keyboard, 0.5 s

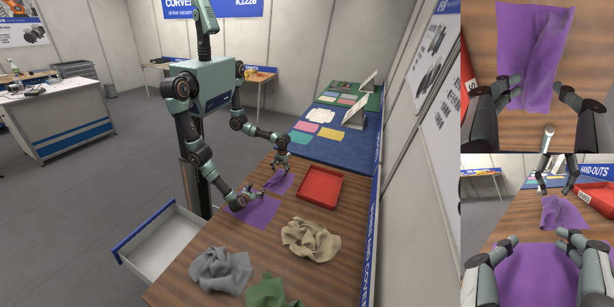R 144 866 929, 51 31 80, 84 0 -54, 60, tips 0 -39 146, 12 37 146, -12 37 146. L 309 845 1067, 0 100 0, -84 0 54, 50, tips 0 34 146, 12 -33 147, -12 -33 147. Base. Camera 1716, -1 55 84, 100 2 0

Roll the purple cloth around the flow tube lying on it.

L> a2 f36 s1 x1
